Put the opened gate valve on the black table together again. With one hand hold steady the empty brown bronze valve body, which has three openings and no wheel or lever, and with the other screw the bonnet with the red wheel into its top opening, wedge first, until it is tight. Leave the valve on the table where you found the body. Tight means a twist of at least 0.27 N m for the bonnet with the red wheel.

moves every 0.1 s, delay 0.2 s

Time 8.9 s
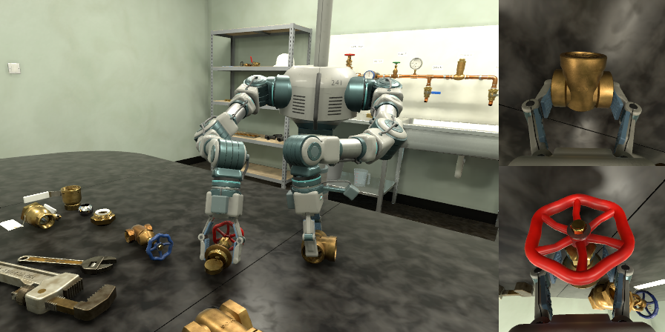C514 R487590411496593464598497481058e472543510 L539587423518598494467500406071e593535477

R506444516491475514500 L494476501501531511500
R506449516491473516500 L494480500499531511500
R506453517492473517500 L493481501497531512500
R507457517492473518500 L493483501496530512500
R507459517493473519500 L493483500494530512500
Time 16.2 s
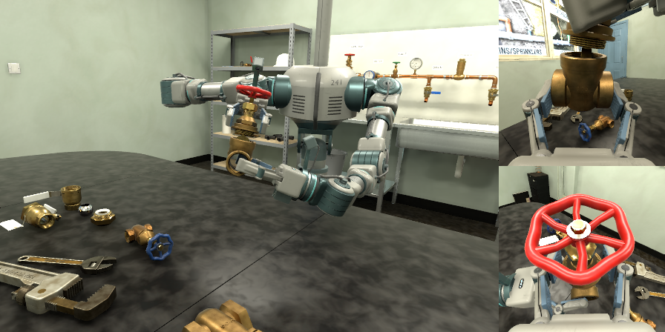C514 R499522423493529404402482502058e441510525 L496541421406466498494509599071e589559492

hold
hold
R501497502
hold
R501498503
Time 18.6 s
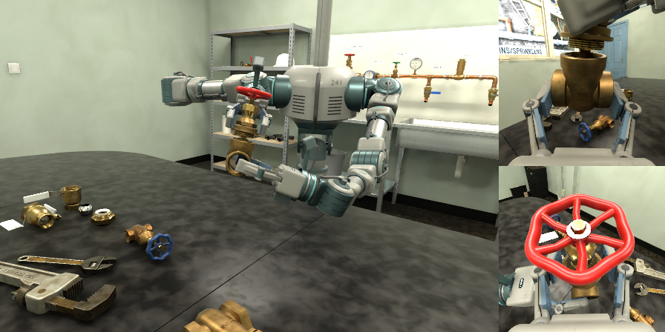C514 R500523423491534406402481502058e443508524 L496542421406466498495509599071e589559492

R501501502501500500500
R501501502
R501500502
R501500502
R501500502
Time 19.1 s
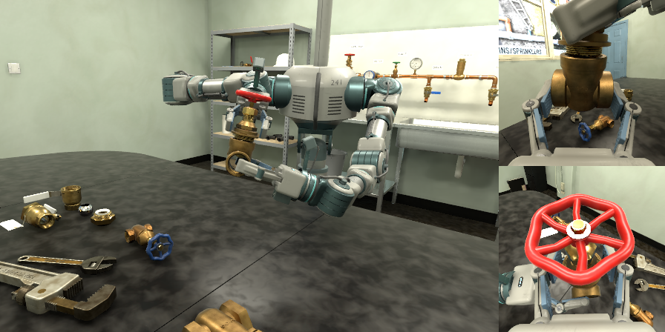C514 R499524422491537408402481502058e443508523 L496542421406466498495509599071e589559492

R501500502
R502498502501499500500
hold
hold
R502499502500500500538
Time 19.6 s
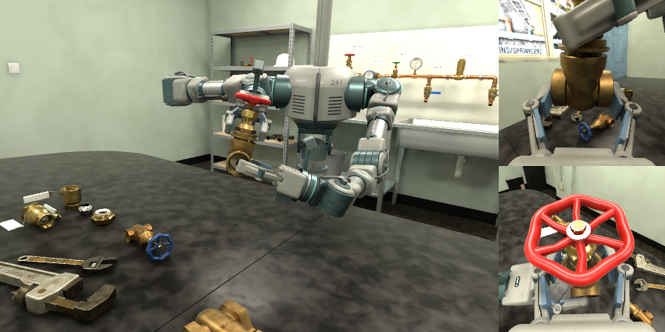C514 R499525422490537408402480502058e443509523 L496542421406466498494509599071e590559492

hold
hold
hold
hold
hold
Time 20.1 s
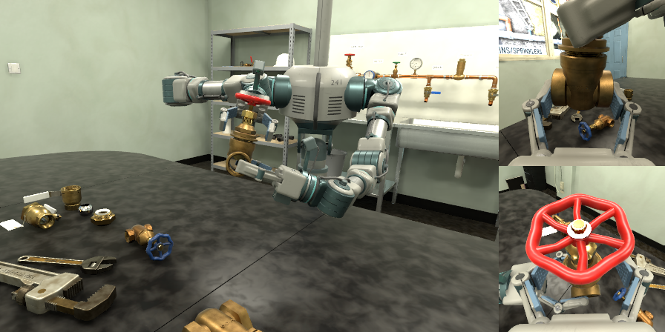C514 R499525422490537408402481502096e443509523 L496542421406466498494509599071e589559492

R502496503502500500500
R502494504505501500500
R503490506510502500500
R505484509516504500500
R506479510522505500500
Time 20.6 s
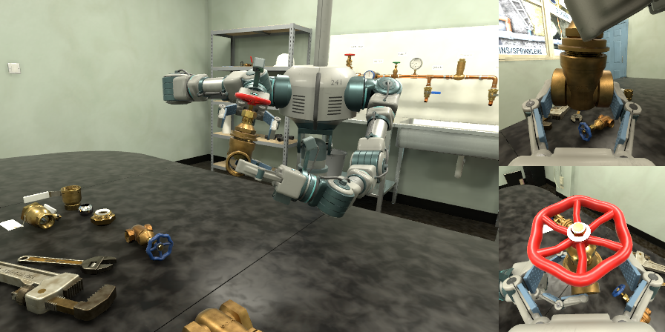C514 R499524423489545411402481502096e444505522 L496542421406466498495509599071e589559492

R507477509526505500500
R507477507528505500500
R507477504529506500500
R506481502528506500500
R505485501526505500500
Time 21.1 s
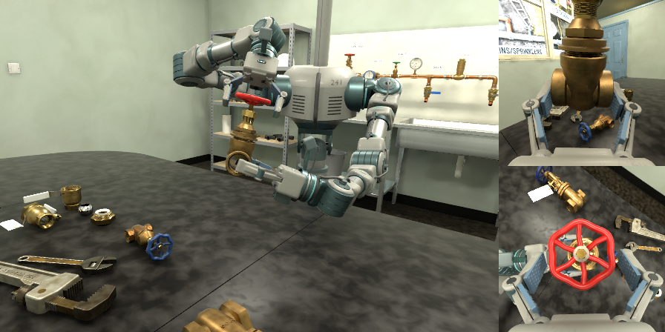C514 R501514426483577439402481502096e454492515 L496542421406466498494509599071e589559492

R504489501523505500500
R503492502521505501500
R502494502517504501500
R501496502512503500500
R500497503507498501500
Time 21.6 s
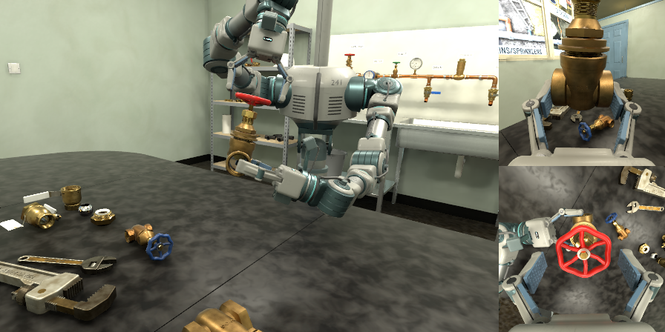C514 R503508425480597484402480502096e483481503 L496542421406466498495509599071e589559492

R500498503504490502500
R501498503502489502500
R501498503
hold
hold
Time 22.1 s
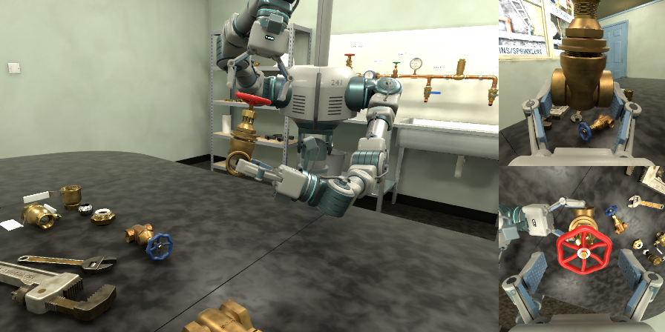C514 R503508425480598491403479490096e488480502 L496542421406466498495509599071e589559492

hold
hold
R501499504500499500500
hold
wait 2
R499503501
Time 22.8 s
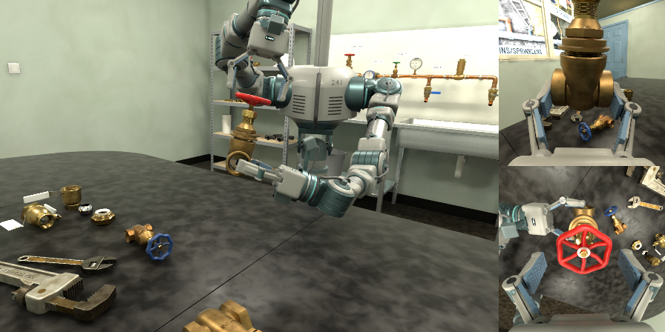C514 R503508426480598490403479489096e487480502 L496542421406466498495509599071e589559492

R497508500499500501496
R497507501
R499503502500500500474
hold
hold
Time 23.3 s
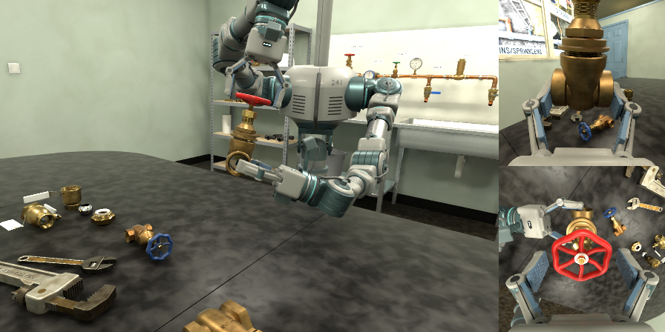C514 R501511425479597490403478489090e485482502 L496542421406466498495509599071e589559492

hold
R502499503499504500500
R501499502495524498500
R501498502490545496500
R501498503488554495500
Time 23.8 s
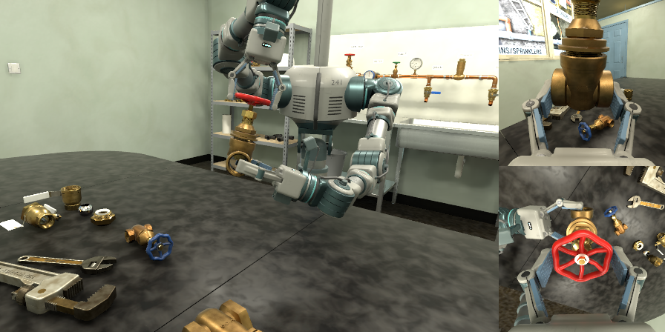C514 R502511425480597490402480505078e485482502 L496542421406466498495509599071e589559492

R501499503488556495500
R501499503488556494500
R501499503488556494500
R501499503489556495500
R501499503489556495500
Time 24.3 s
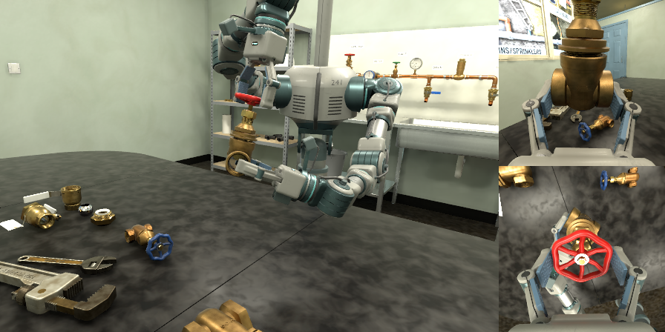C514 R502511425480597490457501590078e485483502 L496542421406466498495510599071e589559492

R501499503489556494500
R501499503489556494500
R501499503489556494500 L502495502
R501499503488557494500
R501499503488556494500
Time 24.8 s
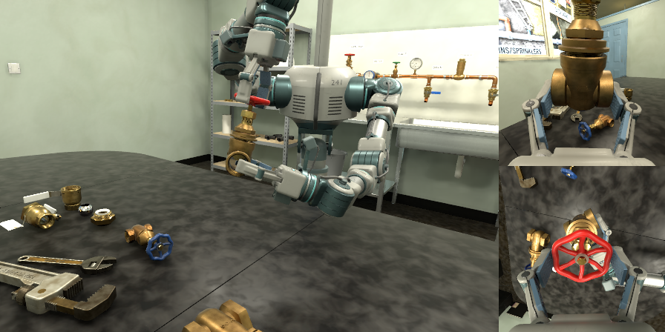C514 R501511425480597490550519585078e485483502 L496542421406467498495510599071e589559492

R501499503488556494500
R501499503488556494500
R501499503489556495500
R501499503489557495500
R501499503488556495500
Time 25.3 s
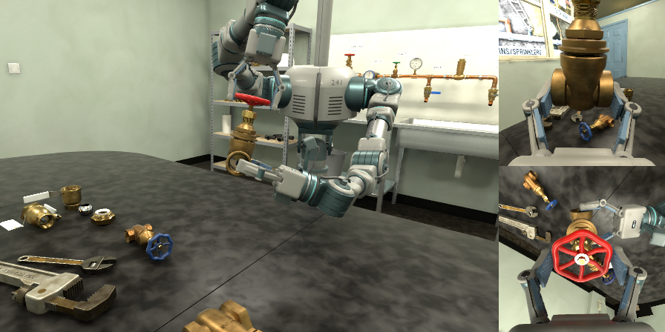C514 R502511425480597490597518481078e485484502 L496542421406466498495510599071e589559492

R501499503488556495500
R501499503489556495500
R501499503489557495500
R501499503489557495500
R501499503489556495500e507499499
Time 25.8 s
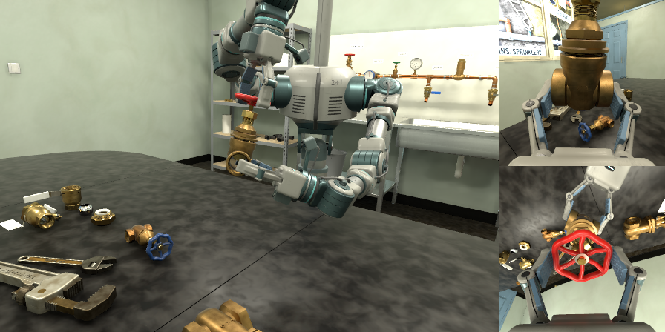C514 R501511425480597490529496404078e485485501 L496542421406466498495509599071e589559492

R501499503489556495500e506495501
R501499504488557494500
R502499504489552494514
R501500502493533496500
hold
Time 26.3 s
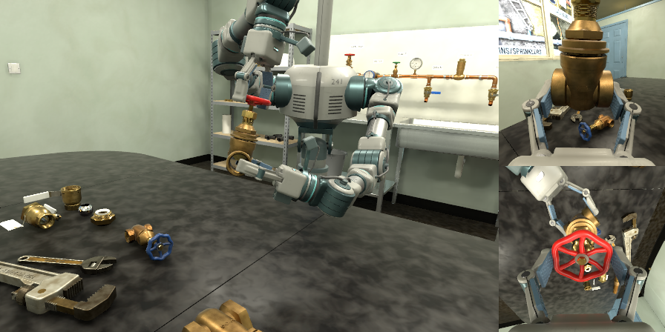C514 R501511425479597490439479424078e485483502 L496542421406466498495510599071e589558492

hold
R502497503501496501500
R502497503505476503500
R502498503510455505500
R501498503511445506500
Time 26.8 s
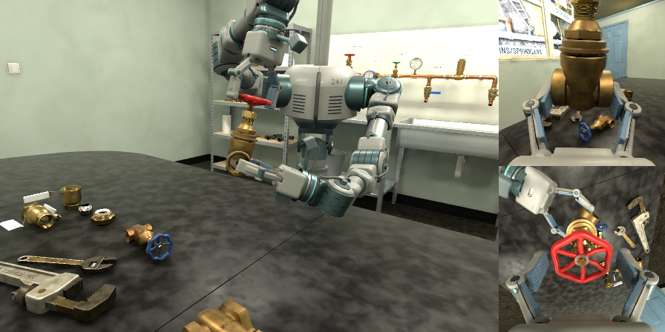C514 R501512425479597490430478432092e485484502 L496542421406466498495509599071e589558492

R501498503512443506500
R501498503512444506500
R502498502512444506500
R502498502511443506500
R502498503511443506500
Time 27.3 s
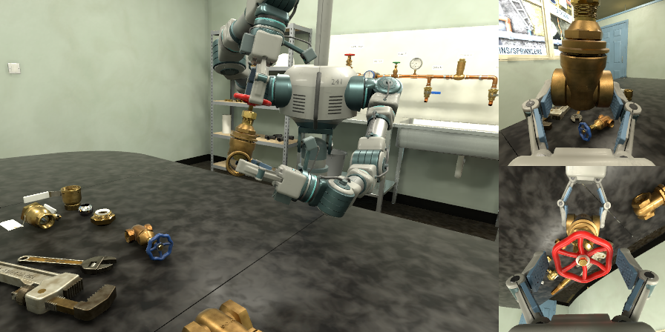C514 R501512425479597491536499407092e485482502 L496542421406466498495509599071e589558492

R501498503512443506500
R501498503512444506500
R501498503511444506500
R501498503511444506500
R501498502512444506500
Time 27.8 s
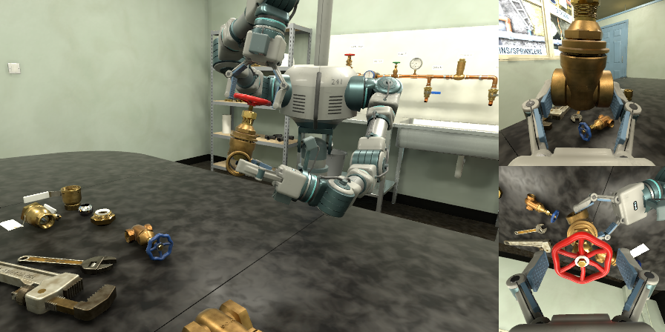C514 R502512425480597490596518478092e485482502 L496542421406466498495509599071e589558492

R501498502511447506500
R502498503506467504500
R502498503502489501500
hold
R501498502500500500500
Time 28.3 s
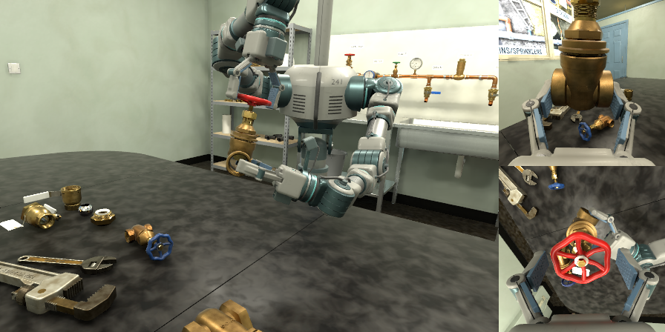C514 R501512425479597490578523559092e485481503 L496542421406466498495509599071e589558492

hold
hold
R502498503504480502500
R503498502508460505500
R503498502509453506500
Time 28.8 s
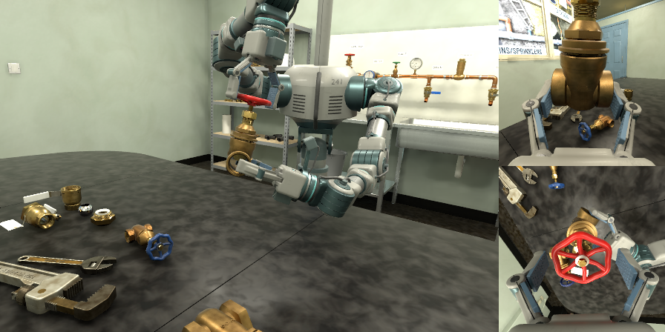C514 R501512425480597490575522562092e485481502 L496542421406466498495509599071e589558492

R502498502509453505500
R501499503510453505500
R501499503510453506500
R501498503510453506500
R501497502510454505500
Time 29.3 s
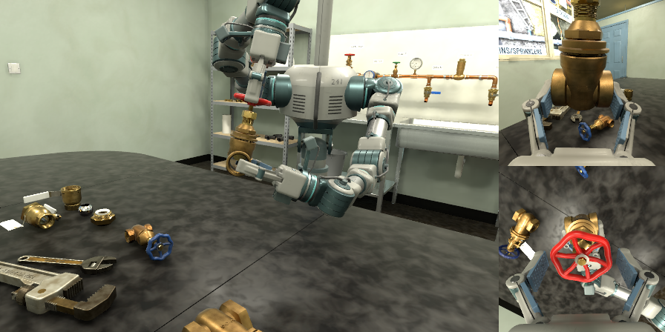C514 R502512425479597490487508599092e485481503 L496542421406466498495509599071e589558492

R501498502510453505500
R502498503510453505500
R502498503510453505500
R502498503509456505478
R501498503505473503500
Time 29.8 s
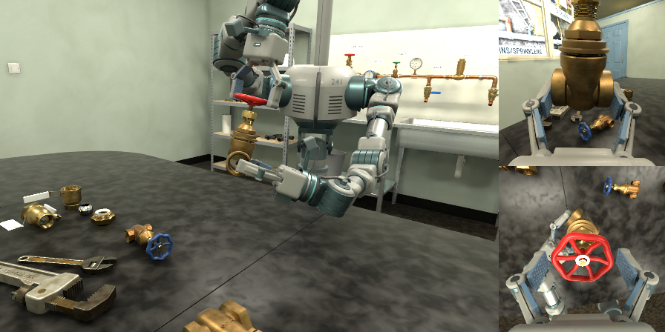C514 R502512424479597490415487551092e486480503 L496542421406466498495509599071e589558492

hold
R502499502500499500500
R502499502499504500500
R502499503495524498500
R501498503490545495500
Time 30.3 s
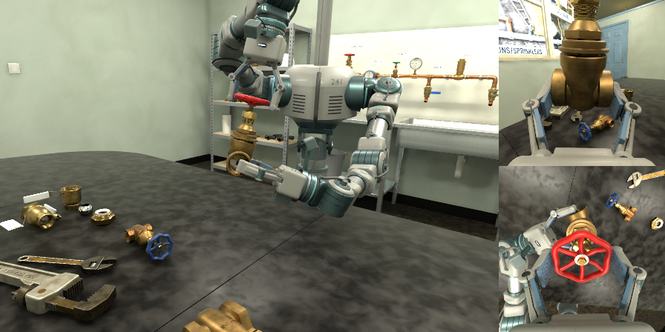C514 R502512424479597490406483530077e485480503 L496542421406466498495509599071e589558492

R501499503488554494500
R501499502488556494500
R501499502488556494500
R502499502488557494500
R502499503487557494500
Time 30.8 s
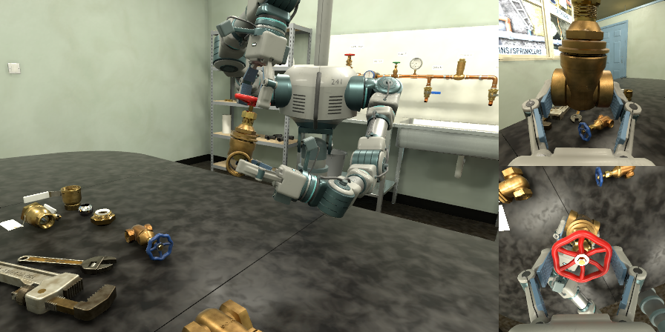C514 R502512424479597490473504596077e486481503 L496542421406466498495509599071e589558492

R501499503487556494500
R501499502487556494500
R501499502487557494500
R501499502487556494500
R501499502487556494500
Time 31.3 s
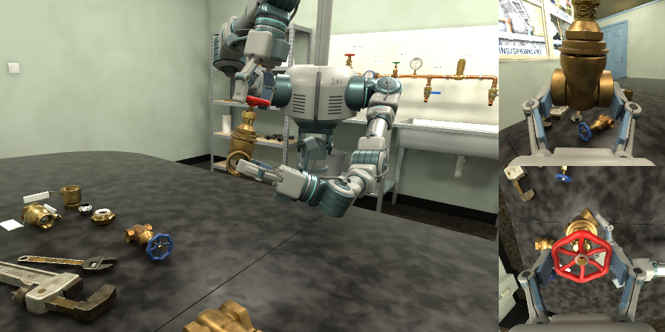C514 R502512425479597490572522565077e486481502 L496542421406466498495510599071e589558492

R501499503488556494500
R501499503488557494500
R502499503488557494504
R502499502488557494500
R502499502488556494500
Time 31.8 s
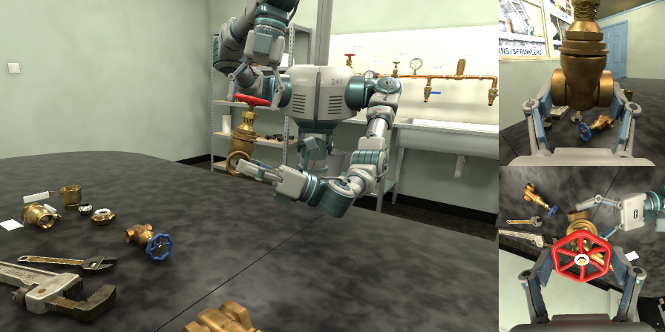C514 R502512425480597490595517473077e485481502 L496542421406466498495510599071e589558492

R501499503488556494500
R501499503488557494500
R501499503488557494500
R502499503488557494500
R502499502488556494500
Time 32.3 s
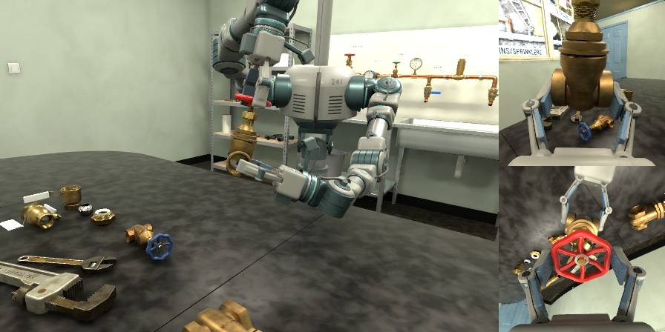C514 R502512425480597490509491401077e485482502 L496542421406466498495509599071e589558492

R502499502488556494500
R501499503489553494515
R501499503493533497500
R501499503497512499500
hold
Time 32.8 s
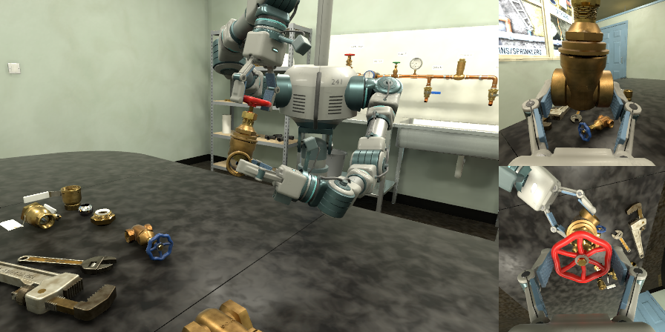C514 R502512425479597490428478434082e485483502 L496542421406466498495509599071e589558492

R501498502501496501500
R501497502505477503500
R502497503509457505500
R502498503511449505500
R501498503511448506500
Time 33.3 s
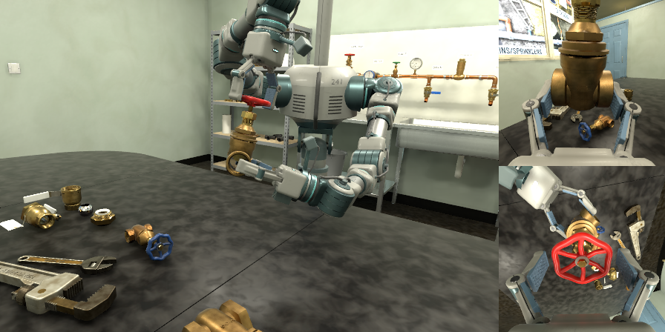C514 R502512424479597490451481415092e485482502 L496542421406466498495509599071e589558492

R501498503510447506500
R502498503511447506500
R501498502511448506500
R501498502510451505500
R501498502506469503500
